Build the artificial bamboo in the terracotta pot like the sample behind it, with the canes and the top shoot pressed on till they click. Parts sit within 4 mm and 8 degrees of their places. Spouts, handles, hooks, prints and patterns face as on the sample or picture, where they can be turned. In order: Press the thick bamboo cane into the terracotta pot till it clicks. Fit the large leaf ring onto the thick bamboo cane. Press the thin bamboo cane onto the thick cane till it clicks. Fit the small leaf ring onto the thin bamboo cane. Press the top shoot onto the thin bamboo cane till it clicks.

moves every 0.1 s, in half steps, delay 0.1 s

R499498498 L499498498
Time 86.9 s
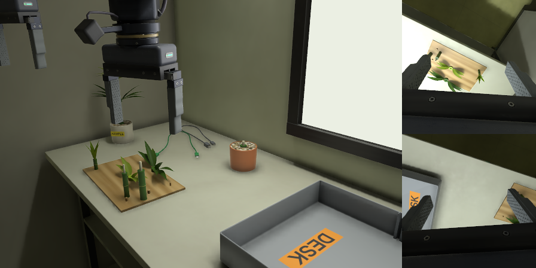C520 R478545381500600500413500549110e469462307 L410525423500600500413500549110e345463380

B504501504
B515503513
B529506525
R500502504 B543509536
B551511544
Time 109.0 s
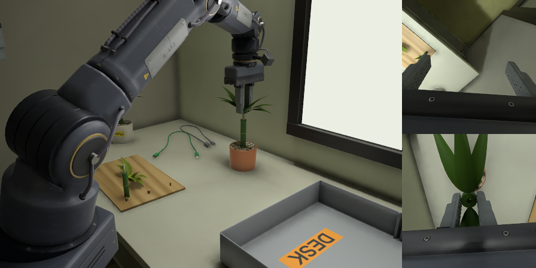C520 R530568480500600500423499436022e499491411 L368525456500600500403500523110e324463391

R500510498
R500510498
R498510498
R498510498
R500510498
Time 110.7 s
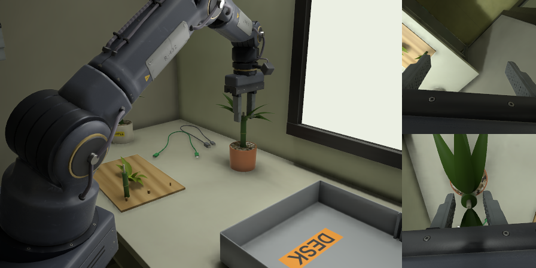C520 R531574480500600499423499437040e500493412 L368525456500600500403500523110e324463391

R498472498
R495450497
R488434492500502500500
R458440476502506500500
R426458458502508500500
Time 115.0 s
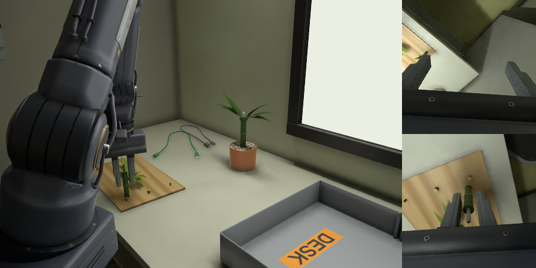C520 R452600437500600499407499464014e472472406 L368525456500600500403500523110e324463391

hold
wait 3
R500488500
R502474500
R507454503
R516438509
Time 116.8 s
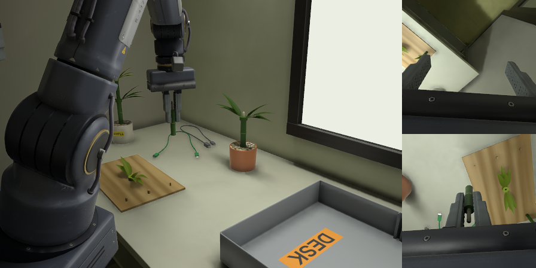C520 R485564455499600499407499464012e484467387 L368525456500600500403500523110e324463391

R581454544
R581456544
R581458544
R583460544
R583464546
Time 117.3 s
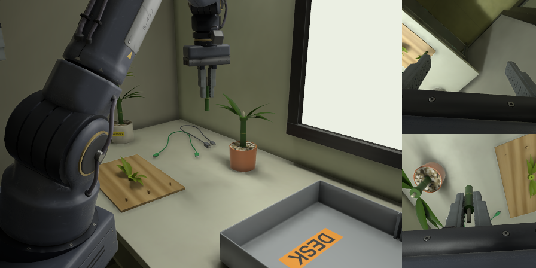C520 R507552467499600499407499464012e488473394 L368525456500600500403500523110e324463391

R583468546
R576478541502502498500
R565488536
R544502524
R523512512
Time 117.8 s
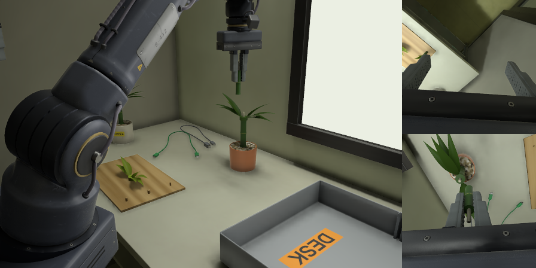C520 R528545479499600499407499464012e494485408 L368525456500600500403500523110e324463391

hold
hold
R500498498
hold
hold
R498498498
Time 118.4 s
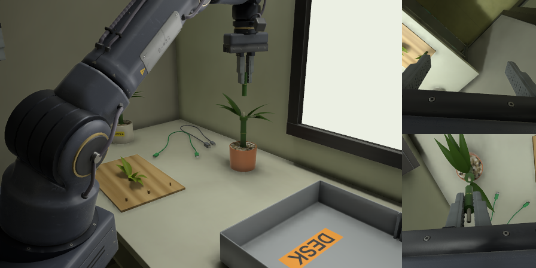C520 R531547480500600500407500464012e495488411 L368525456500600500403500523110e324463391

R498504498
R498516498
R498530498500498502500
R498544498
R497546496
R498538498
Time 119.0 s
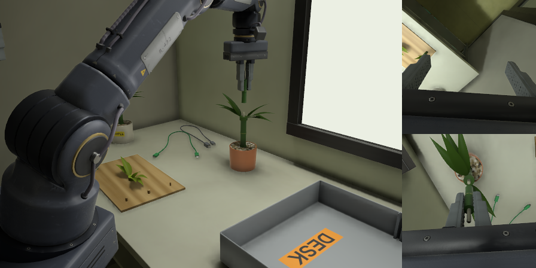C520 R531554480499600500407499464012e496488411 L368525456500600500403500523110e324463391

R500528498
R500524498
R497524496
R498524498
R497526496
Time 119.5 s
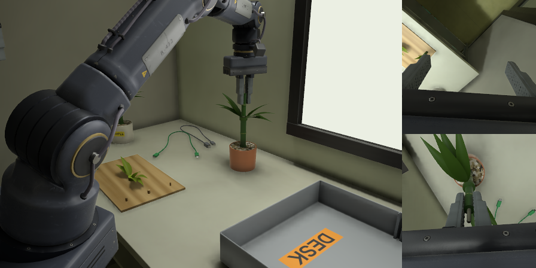C520 R530562480499600500407499464012e497489411 L368525456500600500403500523110e324463391

R499536496
R500542498
hold
R498532498
R500518498
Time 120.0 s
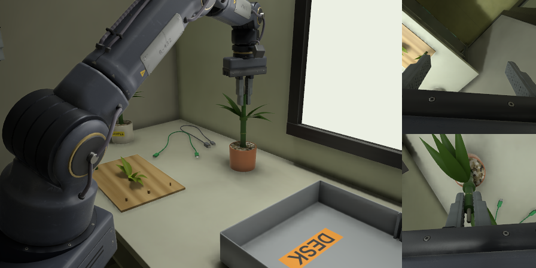C520 R530562480500600501407500464012e497490411 L367525455500600500403500523110e324462391

R500508498
R500498498
R498494498
hold
hold
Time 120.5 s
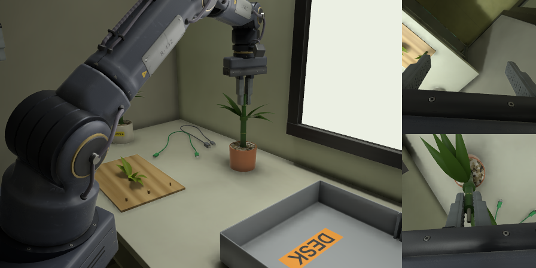C520 R531562480500600499407499464012e497490411 L368525456500600500403500523110e324463391

hold
R500494498
R500494498500500500528
hold
hold
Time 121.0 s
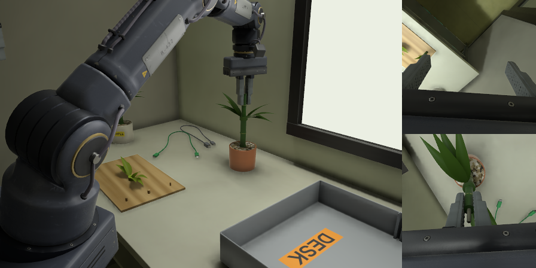C520 R531562480499600499407499464013e497490411 L368525456500600500403500523110e324463391

hold
hold
hold
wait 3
R500490498
R498476498
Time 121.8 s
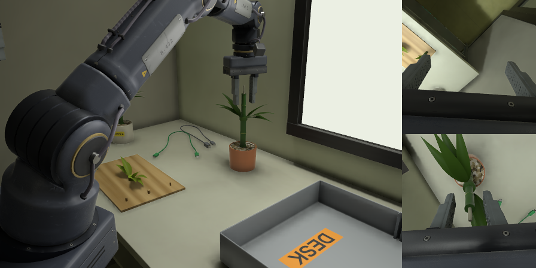C520 R530562480499600500407499464040e497489411 L368525456500600500403500523110e324463391

R498454498
R495438497
R472434492500498500500
R442444486500494500500
R415476477500492500500
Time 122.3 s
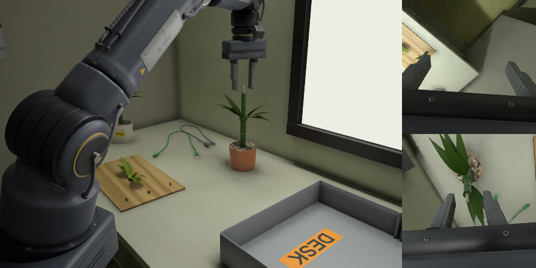C520 R528550480499600500407499463040e495486409 L368525456500600500403500523110e324463391

R402506473500492500500
R398526472500492500500
R401534474500492500500
R403540473500494500500
R407544474500494500500
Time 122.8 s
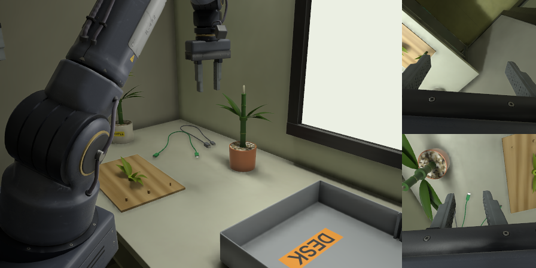C520 R503551473500600500410500456040e487474399 L368525456500600500403500523110e324463391

R407548474500492500500
R407550475500492502500
R409554474500492502500
R411558474500492500500
R415560477500492500500
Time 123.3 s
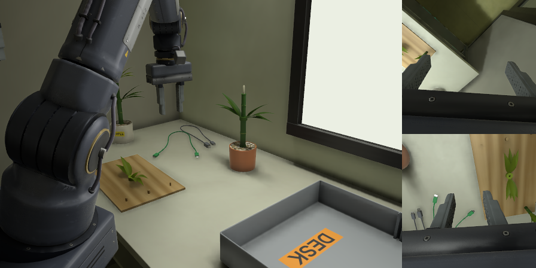C520 R478565467500600500413500450040e482471397 L368525456500600500403500523110e324463391

R418562478500492500500
R422570478500492500500
R428574480500494502500
R446570485500494502500
R463562489500494500500
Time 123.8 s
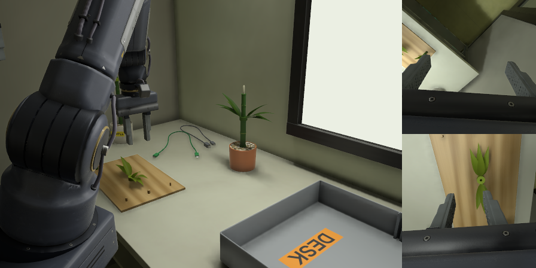C520 R456584461500600500417500444040e476473406 L368525456500600500403500523110e324463391

R480546494502496500500
R493528495
R500512498
R500504498
hold
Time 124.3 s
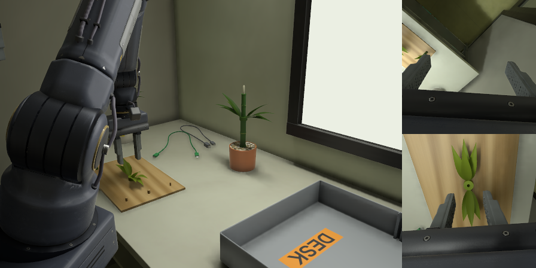C520 R451595460500600500419500442040e472477413 L368525456500600500403500523110e324463391

hold
hold
hold
R502498500
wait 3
R500508500500498500500
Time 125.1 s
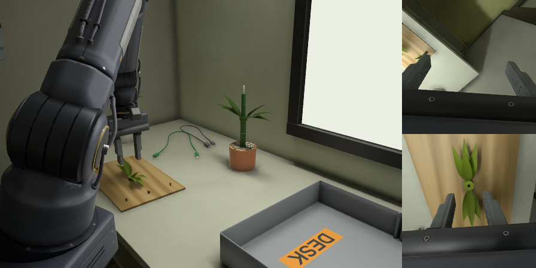C520 R451595460500600500419500442040e472477413 L368525456500600500403500523110e324463391

R502518500
R502532498
R502542498
R500542498
R500534498500500500500
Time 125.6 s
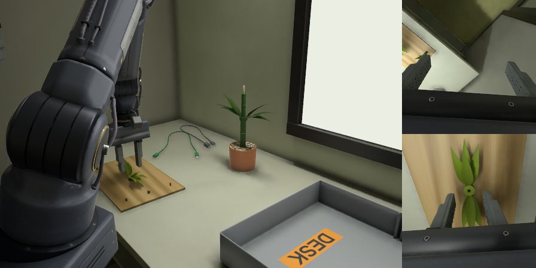C520 R451602460500600500419500441040e472480417 L368525456500600500403500523110e324463391

R502526498
R502518500500500500500
R500510498
hold
hold
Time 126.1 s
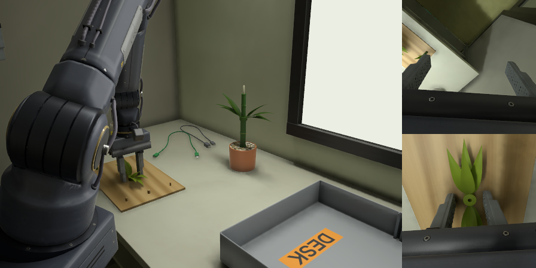C520 R451608460500600500419500441040e471484422 L368525456500600500403500523110e324463391

R500498500500500500474
hold
hold
hold
hold
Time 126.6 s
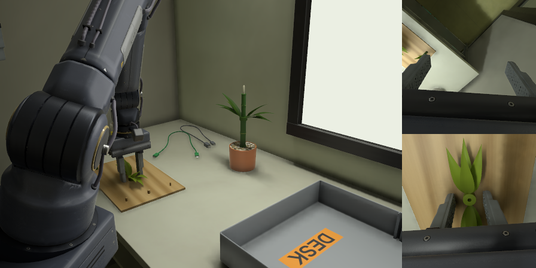C520 R451608460500600500419500441040e470484422 L368525456500600500403500523110e324463391

hold
hold
hold
R502500498500500500495
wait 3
R500488498
R500474498
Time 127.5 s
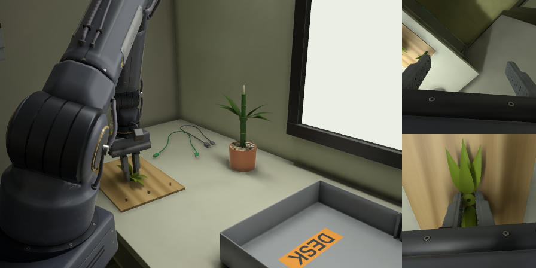C520 R451608460500600499419500441018e471484422 L368525456500600500403500523110e324463391

R504452499
R511434502
R528420506500498500500
R543414511
R556416513500498500500
